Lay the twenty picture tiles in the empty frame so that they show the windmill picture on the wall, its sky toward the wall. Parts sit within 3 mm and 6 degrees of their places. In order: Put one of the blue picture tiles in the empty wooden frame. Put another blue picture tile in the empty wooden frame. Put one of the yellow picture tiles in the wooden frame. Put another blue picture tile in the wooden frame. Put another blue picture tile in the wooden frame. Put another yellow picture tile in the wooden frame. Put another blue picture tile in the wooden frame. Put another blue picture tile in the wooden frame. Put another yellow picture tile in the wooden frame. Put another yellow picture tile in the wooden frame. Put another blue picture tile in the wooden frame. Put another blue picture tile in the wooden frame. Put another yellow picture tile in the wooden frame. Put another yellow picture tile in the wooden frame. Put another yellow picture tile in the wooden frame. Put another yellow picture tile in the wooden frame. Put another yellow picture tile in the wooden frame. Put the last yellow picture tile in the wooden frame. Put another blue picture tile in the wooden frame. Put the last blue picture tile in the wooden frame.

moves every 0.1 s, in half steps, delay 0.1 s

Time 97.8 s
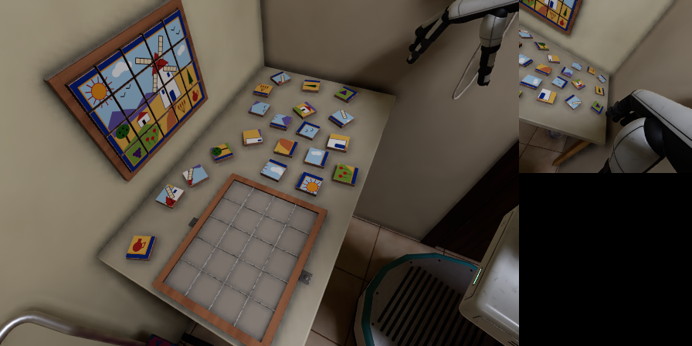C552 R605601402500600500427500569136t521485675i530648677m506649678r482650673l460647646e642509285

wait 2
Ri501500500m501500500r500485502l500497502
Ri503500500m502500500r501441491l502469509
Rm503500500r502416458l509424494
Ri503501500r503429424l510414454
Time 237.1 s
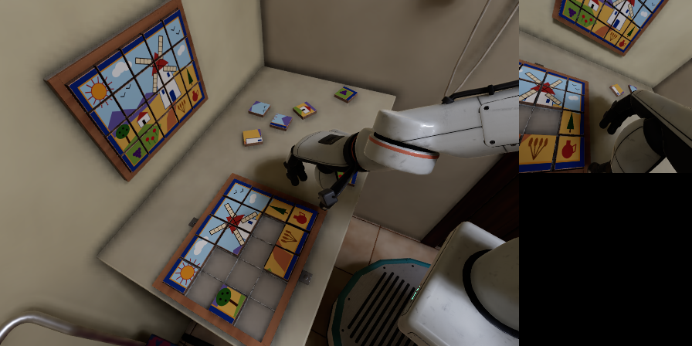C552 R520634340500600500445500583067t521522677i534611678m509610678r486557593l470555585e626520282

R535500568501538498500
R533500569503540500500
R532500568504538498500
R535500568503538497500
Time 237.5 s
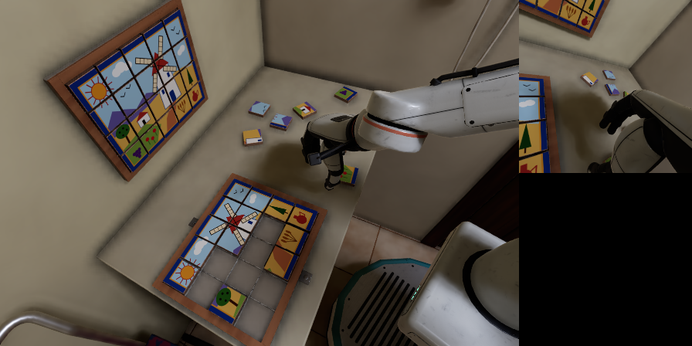C552 R528634356499600499474501597067t521522677i534611678m509610678r486557593l470555585e621519282

R535500568501538498500
R533500569501538498500
R532500568501538498500
R533500566501538498500
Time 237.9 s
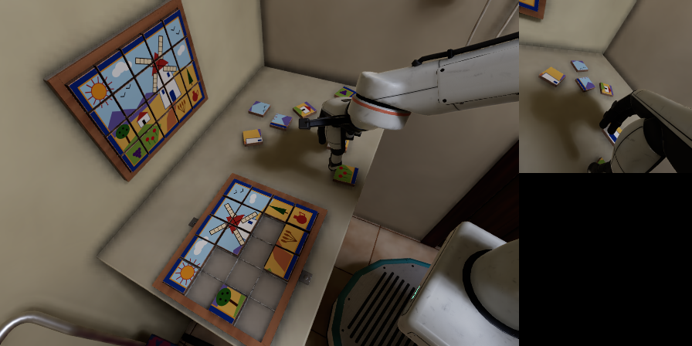C552 R536634371500600499503501600067t521522677i534611678m509610678r486557593l470555585e614519286

R533506564503536500500
R527516556504532498500
R521522543503524497500
R515522528501516498500
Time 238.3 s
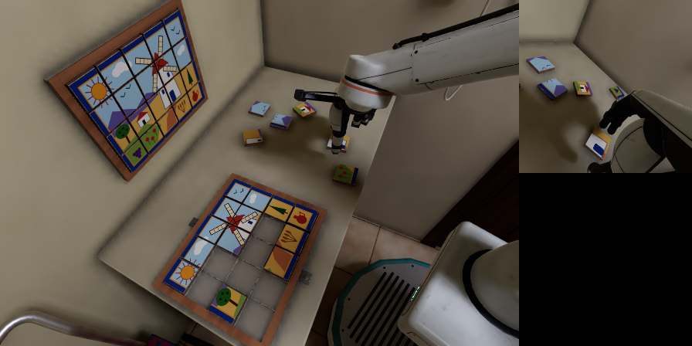C552 R542634383499600499526501596067t521522677i534611678m509610678r486557593l470555585e606519293

R508516515501510498500
hold
hold
hold
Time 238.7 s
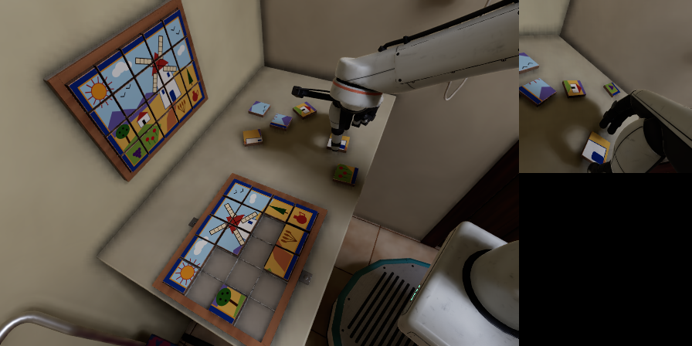C552 R545639388500600500537500593067t521522677i534611678m509610678r486557593l470555585e602520297

hold
R503516500500498500500
R506530499t500503500i500497500m500497500
R504528498502498501500t500509500i500492500m500491500
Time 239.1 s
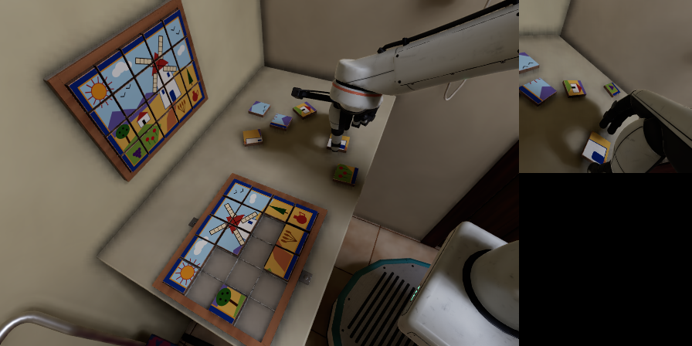C552 R545640388500600500536500593067t521522677i534611678m509610678r486557593l470555585e602520297

R503516500t500501500i500497500m500497500
R501508498t500506499i499498500m500497499r500500499l500500499
Rt501512498i499495499m500495498r500500496l500500496
Rt501518497i499491499m500491498l501500496
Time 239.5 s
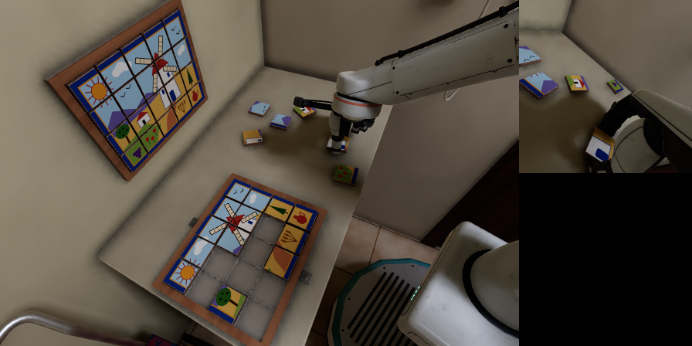C552 R545644388500600500536500593057t521527677i534606678m509605678r486557593l470555584e600520298

Rt501516497r500500496l501501496
R502500501500500500500t501516497i500492499m500492498r500500496l501501496
Rt501516497r500500496
Rt501512498i500494499m500494498
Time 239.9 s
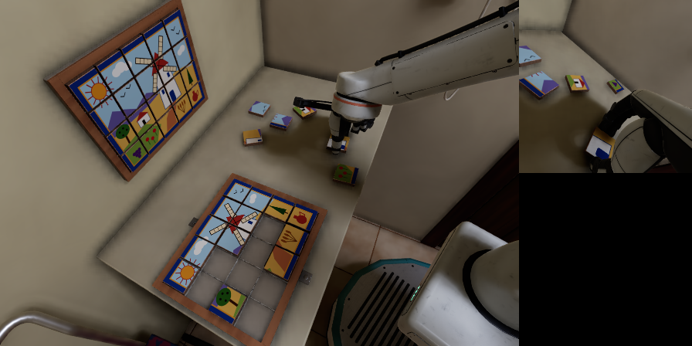C552 R545644388500600500536500593050t521532676i533603678m509603677r486557588l470556579e600520298

R501502498t500504500i499498500m500498500r500500501l500500501
R501504498t500499500i499501500m500501500r500500503l500500502
R501506498t500499500i500502500m500501500
Rt500502500i500499500m499499500r500500506l500499506
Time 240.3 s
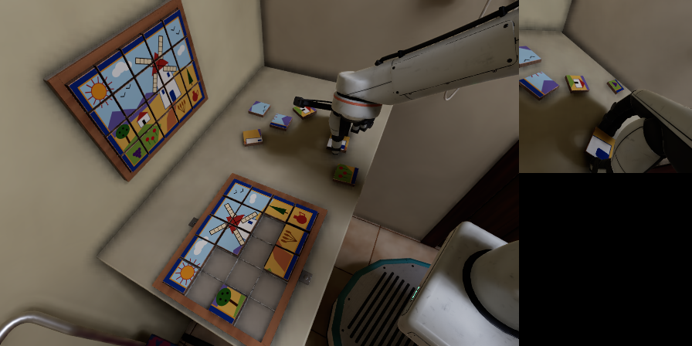C552 R545644388500600500536500593052t521530676i533604678m509604678r486557588l470556579e600520298

Rt501509499i500495499m499495499r499501503l500499503
Rt501515498i500492499m499492499r499501498l500501498
Rt501518497i499491499m500491498r500500496l501501496
R503506500r500500496l501501496
